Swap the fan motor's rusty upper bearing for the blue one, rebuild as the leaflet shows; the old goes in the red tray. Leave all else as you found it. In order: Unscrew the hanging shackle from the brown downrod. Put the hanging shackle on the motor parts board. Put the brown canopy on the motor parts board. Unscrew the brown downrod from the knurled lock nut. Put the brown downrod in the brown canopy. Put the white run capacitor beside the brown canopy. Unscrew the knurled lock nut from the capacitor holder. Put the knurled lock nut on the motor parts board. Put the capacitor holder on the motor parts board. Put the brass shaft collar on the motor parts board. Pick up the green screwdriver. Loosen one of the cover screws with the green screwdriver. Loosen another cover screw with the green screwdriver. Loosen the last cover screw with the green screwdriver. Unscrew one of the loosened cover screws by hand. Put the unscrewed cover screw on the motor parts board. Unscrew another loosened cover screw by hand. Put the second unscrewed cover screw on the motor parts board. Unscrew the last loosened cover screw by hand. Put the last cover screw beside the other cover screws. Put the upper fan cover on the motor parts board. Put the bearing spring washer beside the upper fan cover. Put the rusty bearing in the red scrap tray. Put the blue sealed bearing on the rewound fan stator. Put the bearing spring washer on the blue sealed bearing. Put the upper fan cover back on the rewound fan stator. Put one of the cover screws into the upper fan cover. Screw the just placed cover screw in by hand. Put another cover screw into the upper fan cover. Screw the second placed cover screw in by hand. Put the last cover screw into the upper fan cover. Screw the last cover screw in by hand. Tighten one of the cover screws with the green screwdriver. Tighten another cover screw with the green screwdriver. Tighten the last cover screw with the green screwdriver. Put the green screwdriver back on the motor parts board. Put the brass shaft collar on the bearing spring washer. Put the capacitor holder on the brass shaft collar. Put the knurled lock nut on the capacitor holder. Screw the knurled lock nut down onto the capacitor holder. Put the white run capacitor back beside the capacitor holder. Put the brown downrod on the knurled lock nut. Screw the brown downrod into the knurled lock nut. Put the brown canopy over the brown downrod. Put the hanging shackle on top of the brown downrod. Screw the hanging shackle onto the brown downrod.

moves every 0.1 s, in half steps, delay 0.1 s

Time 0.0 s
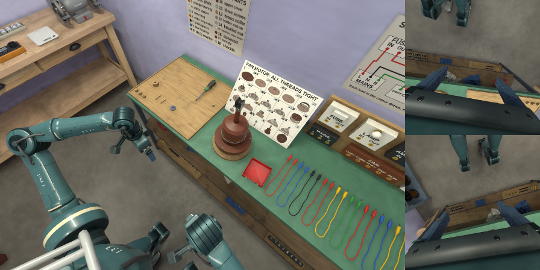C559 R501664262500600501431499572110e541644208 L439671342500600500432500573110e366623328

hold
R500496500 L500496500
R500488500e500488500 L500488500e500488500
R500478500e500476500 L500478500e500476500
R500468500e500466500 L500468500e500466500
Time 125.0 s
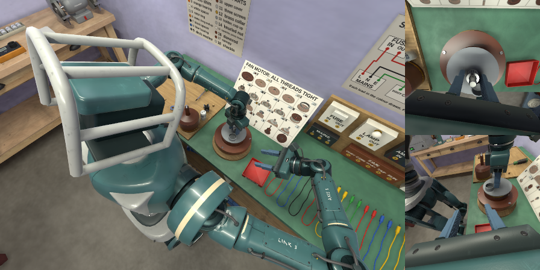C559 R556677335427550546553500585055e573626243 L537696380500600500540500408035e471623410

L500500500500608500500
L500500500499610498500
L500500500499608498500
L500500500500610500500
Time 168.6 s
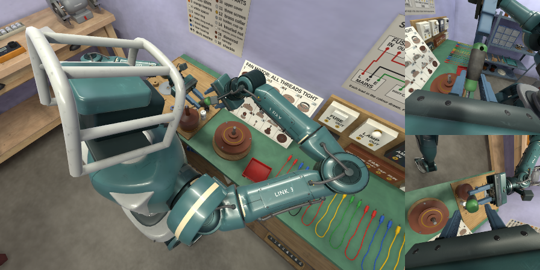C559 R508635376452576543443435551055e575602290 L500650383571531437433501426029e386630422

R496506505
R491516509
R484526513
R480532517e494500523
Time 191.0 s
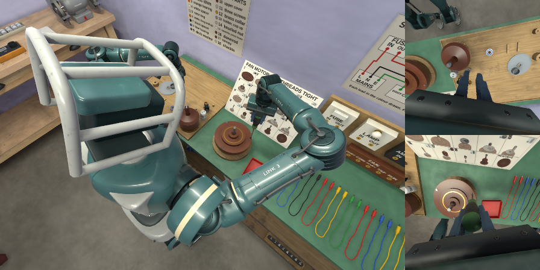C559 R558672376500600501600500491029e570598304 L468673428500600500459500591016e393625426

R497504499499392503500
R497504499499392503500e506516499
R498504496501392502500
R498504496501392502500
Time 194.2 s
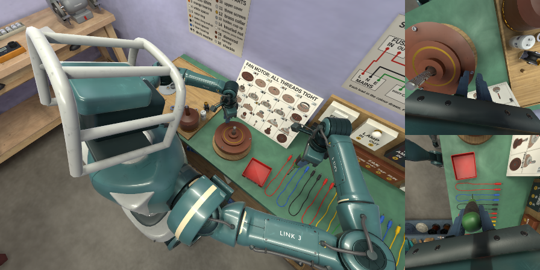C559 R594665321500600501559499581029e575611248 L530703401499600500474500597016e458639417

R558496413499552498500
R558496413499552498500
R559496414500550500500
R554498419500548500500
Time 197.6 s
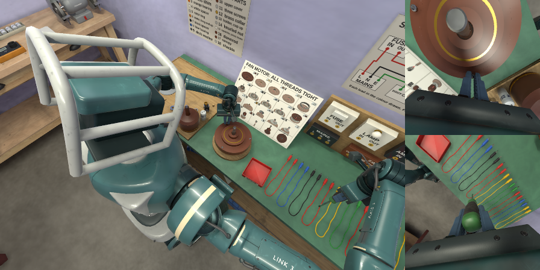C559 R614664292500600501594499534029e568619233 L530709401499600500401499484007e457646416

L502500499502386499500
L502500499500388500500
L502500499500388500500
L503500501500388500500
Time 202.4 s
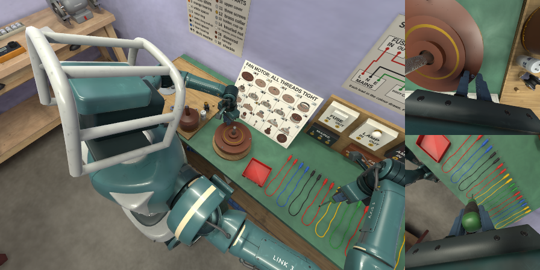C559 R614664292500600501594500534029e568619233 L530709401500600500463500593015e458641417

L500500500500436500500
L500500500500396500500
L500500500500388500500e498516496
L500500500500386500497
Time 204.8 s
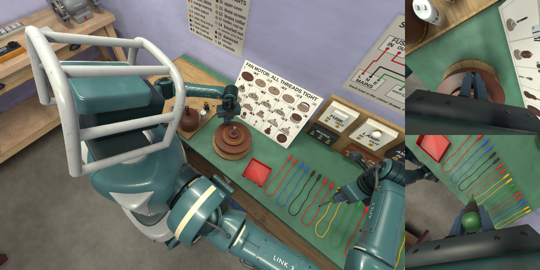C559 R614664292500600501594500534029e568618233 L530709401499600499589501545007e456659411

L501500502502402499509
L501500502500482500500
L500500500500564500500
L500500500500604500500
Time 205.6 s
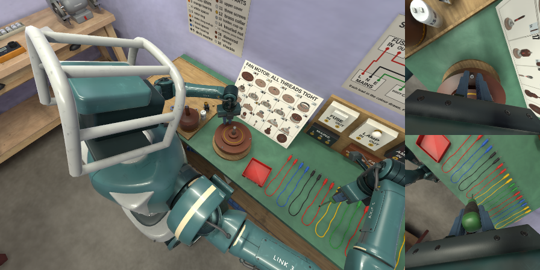C559 R614664292500600501594499534029e568618233 L530709401500600500598500481016e456655413

L498500501500610500500
L500500500500612500500
L500500500500612500500
L500500500500612500500
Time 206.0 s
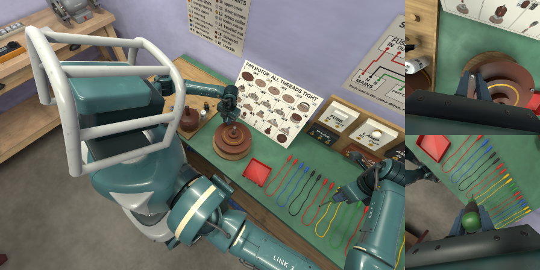C559 R614664292500600501594500534029e568618233 L530709401500600500552500415016e456651414

L500500500500612500500
L500500500500612500500
L500500500498612501500
L500500500498612501500
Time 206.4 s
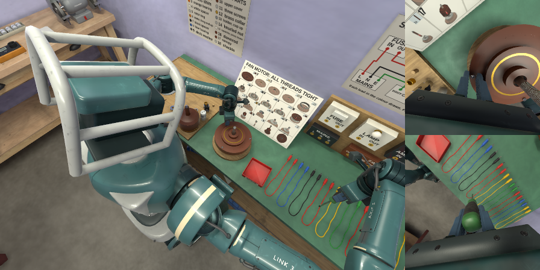C559 R614664292500600501594500534029e568618233 L530709401500600500481500402016e457647415

L499500498499612498500
L500498500499612498500
L500500500500612500500
L500500500500614500500
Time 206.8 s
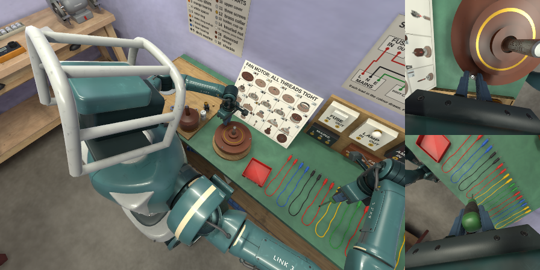C559 R614664292500600501594499534029e568618233 L530709401500600500415500448016e457645416

L500500500500612500500
L500500500500612500500
L500500500500614500500
L500500500500612500500
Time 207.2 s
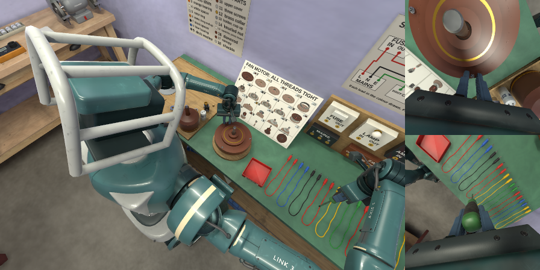C559 R614664292500600501594500534029e568618233 L530709401500600500404500528016e458642416

L500500500500612500500
L500500500500612500500
L500500500500606500500
L500500500500566500500
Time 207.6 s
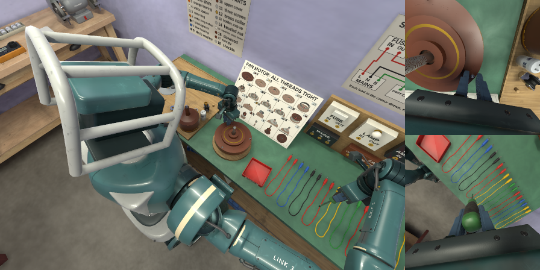C559 R614664292500600501594500534029e568618233 L530709401500600500456500590016e458640417

hold
L500500500500504500500
hold
hold
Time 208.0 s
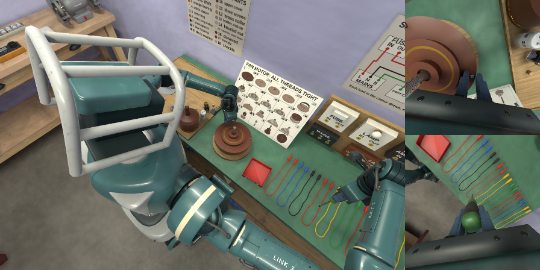C559 R614664292500600501594500534029e568618233 L530709401500600500475500597016e458640417

L500500500500452500490
L500500500500406500500e499512498
L500500500500390500500
L500500500500388500500
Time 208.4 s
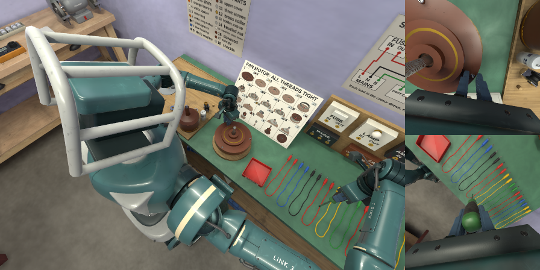C559 R614664292500600501594500534029e568619233 L530709401500600500421500562010e458642416

L500500500500388500500
L499500498500388500500
L499500498500388500500
L501500497500388500497
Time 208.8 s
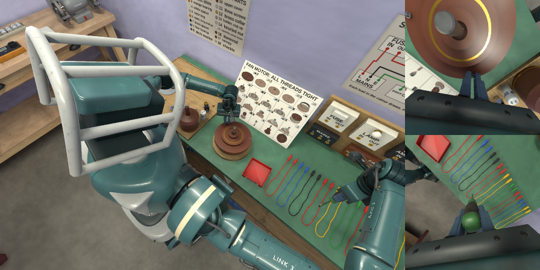C559 R614664292500600501594500534029e568619233 L530709401499600500400499493008e457644416

L502500499500388500500
L502500499499386498500
L502500499499386498500
L502500499500388500500
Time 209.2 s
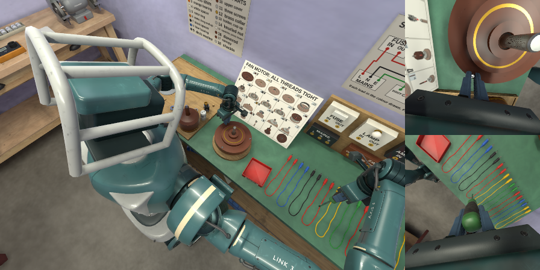C559 R614664292500600501594499534029e568619233 L530709401499600500447499415008e457646416

L502500499500388500500
L504500500500388500500e494520494
L504500500502388499500
L503500501502386499500
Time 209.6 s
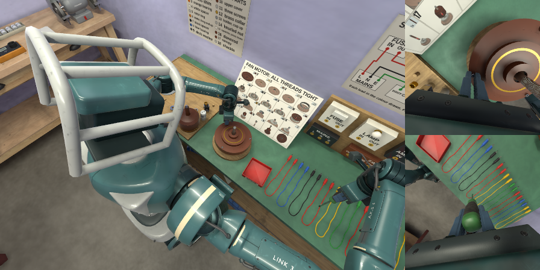C559 R614664292500600501594499534029e568619233 L530709401499600500526500404008e457650415

L503500501501388497500
L503500501501388497500
L504500503500388500500
L504500503500388500500
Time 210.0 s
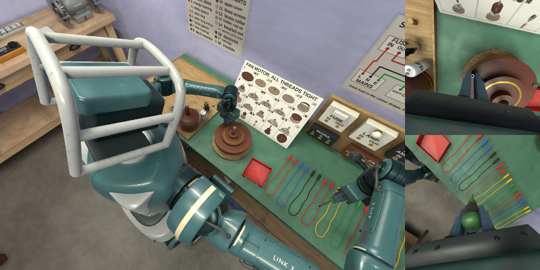C559 R614664292500600501594499534029e568619233 L530709401499600499584500445008e456653413

L504500503502386499500
L502500504502388499500
L502500504502388499500
L502500504500388500500
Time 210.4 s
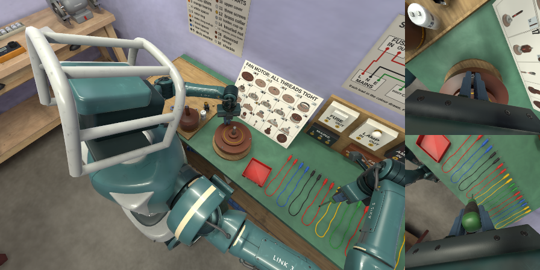C559 R614664292500600501594499534029e568619233 L530709401499600500597501526008e456657412

L502500504500388500500
L501500502502402499509
L499500503502480499500
L500500500500564500500
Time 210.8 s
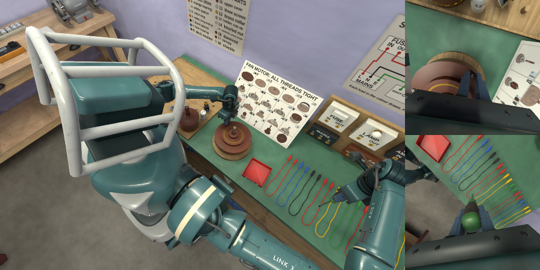C559 R614664292500600501594500534029e568619233 L530709401500600500568501573017e456659410

L501498502500604500500
L500500500500612500500
L500500500500612500500
L500500500500612500500
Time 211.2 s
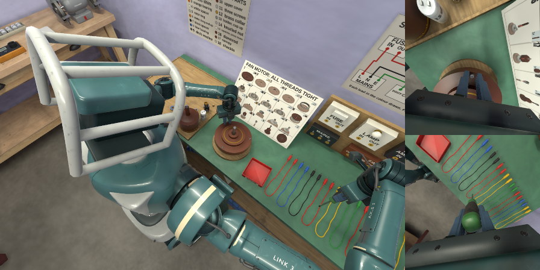C559 R614664292500600501594500534029e568619233 L530709401500600500600500492017e456655412

L498500501500612500500
L498500501500612500500
L500500500500614500500
L500500500500612500500
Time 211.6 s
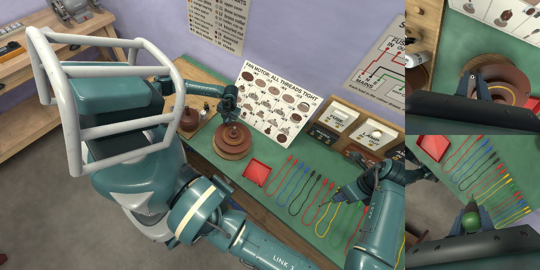C559 R614664292500600501594500534029e568619233 L530709401500600500561500420017e456651414

L500500500500610500500
L500500500500614500500
L500500500498614501500
L500500500498610501500
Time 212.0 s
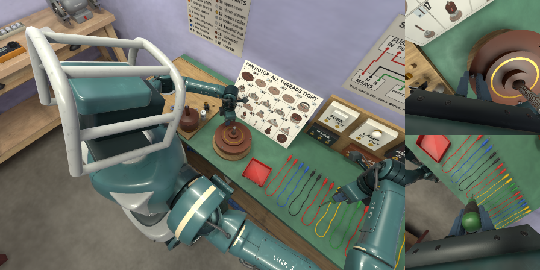C559 R614664292500600501594499534029e568619233 L530709401499600500492500400017e457648415

L500500500500612500500
L500498500499614498500
L500500500500614500500
L500500500500612500500
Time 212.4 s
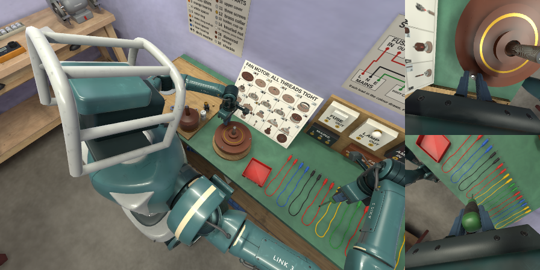C559 R614664292500600501594499534029e568619233 L530709401500600500415500448017e457645416

L500500500500614500500e498498501
L500500500500612500500
L500500500498612501500
L500500500498612501500
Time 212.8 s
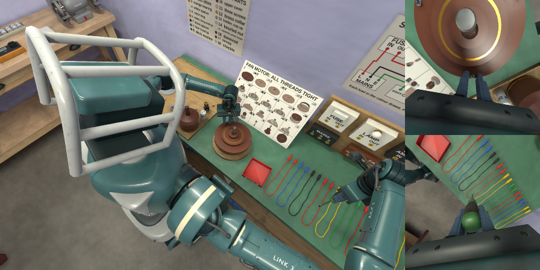C559 R614664292500600501594499534029e568619233 L530709401500600500402500518017e457644416

L500500500500612500500
L500500500500612500500
L500500500500612500500
L500500500500596500490
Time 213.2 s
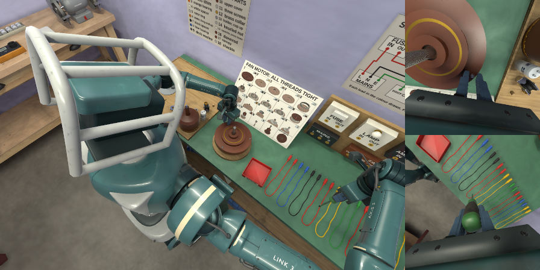C559 R614664292500600501594500534029e568619233 L530709401499600500447500585017e458641417

L500500500500520500500
L500500500500438500500
L500500500500396500497
L500500500500388500500
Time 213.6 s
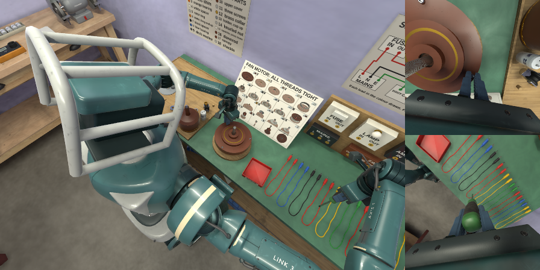C559 R614664292500600501594500534029e568619233 L530709401500600500428500570008e458642416

L500500500500388500500
L500500500500386500500
L500500500500388500500
L502500499500386500500
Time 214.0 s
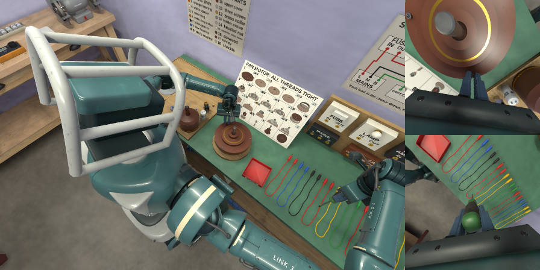C559 R614664292500600501594499534029e568619233 L530709401499600500400499494008e457644416

L502500499500386500500
L502500499500390500500
L502500499500388500500
L502500499502386499500
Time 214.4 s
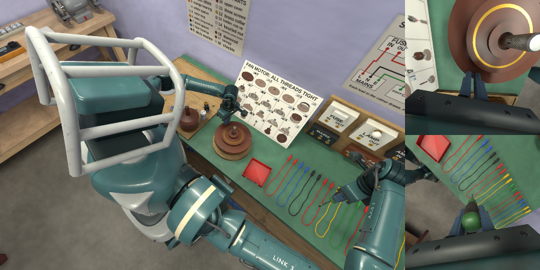C559 R614664292500600501594499534029e568619233 L530709401499600499438499422008e457646416

L502500499502388499500
L503500501500388500500
L503500501500388500500
L503500501502388499500
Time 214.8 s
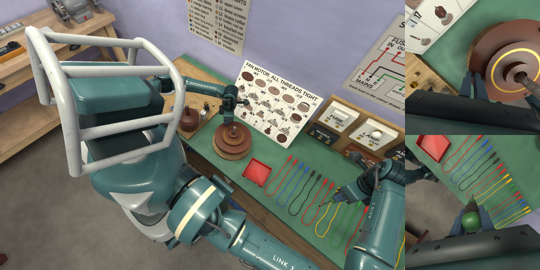C559 R614664292500600501594499534029e568619233 L530709401499600500526500404008e457649415

L503500501502388499500
L503500501502386499500
L503500501500386500500
L503500501502388499500e497524490
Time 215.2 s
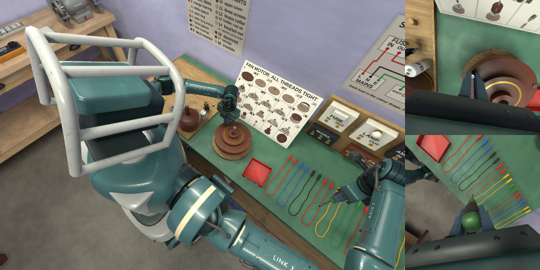C559 R614664292500600501594499534029e568619233 L530709401499600499584501446008e456652414

L503500501502388499500
L501500502502388499500
L501500502500386500500
L501500502500386500500
